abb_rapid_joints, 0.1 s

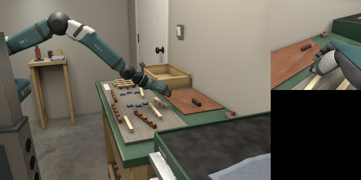R joints 93 58 77 -10 58, 60 -774 68, 49 -50 -72, -71 -70 0, 10, tips 15 29 124, 16 65 126, 6 44 74. Torso joints 662. Base. Camera -953 -531 465, 94 -8 -34, -10 -99 -4
MoveAbsJ [92.8,58.3,76.8,-10.1,58.2], vmax, fine, tool0;
g_MoveTo 10.2;
Set_thumb [15.3,29.1,124.2];
Set_index [15.6,64.9,125.7];
Set_middle [6.2,43.6,73.9];
Set_torso [662.0];
Set_base [0.0,0.0,0.0];

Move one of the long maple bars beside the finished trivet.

MoveAbsJ [92.8,58.4,76.7,-10.0,58.2], vmax, fine, tool0;
g_MoveTo 10.3;
Set_thumb [15.6,29.7,124.2];
Set_index [15.6,63.8,125.5];
Set_middle [6.1,43.5,73.7];
Set_base [-64.0,-3.5,6.9];
